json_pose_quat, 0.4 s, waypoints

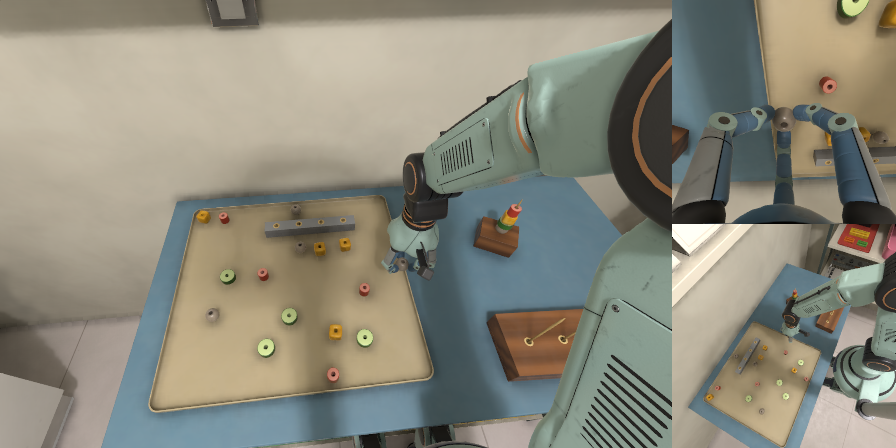R 369 21 906, 0 1 -100, 55 84 1, 25, tips 0 -20 146, 18 10 146, -18 10 146. Base. Camera 50 201 1469, 61 -7 -79, -11 -99 0
{"arm": {"position": [0.369, 0.021, 0.906], "rotation": [0.001, 0.286, 0.958, 0.005], "gripper": 0.025, "thumb": [0.000, -0.020, 0.146], "index": [0.018, 0.010, 0.146], "middle": [-0.018, 0.010, 0.146]}, "base": [0.000, 0.000, 0.000]}

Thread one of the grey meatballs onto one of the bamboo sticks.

{"arm": {"position": [0.332, -0.069, 0.933], "rotation": [0.000, 0.286, 0.958, 0.001], "gripper": 0.010, "thumb": [0.000, -0.016, 0.145], "index": [0.011, 0.007, 0.144], "middle": [-0.011, 0.007, 0.144]}}
